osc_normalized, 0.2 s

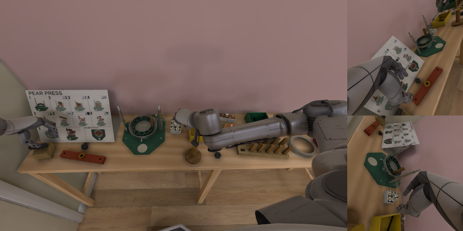R 560 -187 1018, 34 -25 -91, 74 66 10, 15, tips 15 29 134, 17 73 136, 7 47 80, -11 43 71. L 606 402 1057, 0 0 -100, -72 70 0, 48, tips 13 -18 134, 24 -83 136, 6 -83 135, -11 -84 131. Base. Head -15 48. Camera 132 -19 1598, 64 -17 -75, -26 -97 0

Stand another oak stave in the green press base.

[-0.106, -0.217, -0.013, 0.058, 0.017, -0.221, 0.72, 0.000, 0.000, 0.000, 0.000, 0.000, 0.000, 0.000, 0.000, 0.000, 0.000, 0.000, 0.000, 0.000, 0.000, 0.000, 0.000, 0.000, 0.000, 0.07, 0.000, 0.000, 0.000, 0.000, 0.000, 0.000, 0.000, 0.000, 0.000, 0.000, 0.000, 0.000, 0.000, 0.000, 0.000, 0.000, 0.000]
